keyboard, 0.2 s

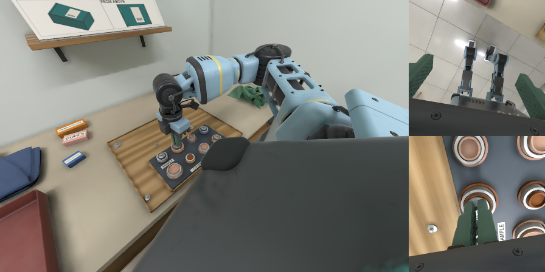R -104 382 348, -2 100 0, 76 1 -65, 5. L -241 117 -81, 0 100 0, 51 0 86, 110. Base. Head -60 45. Camera 438, 0 71 70, 100 0 0

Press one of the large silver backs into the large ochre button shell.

R> f7 x5
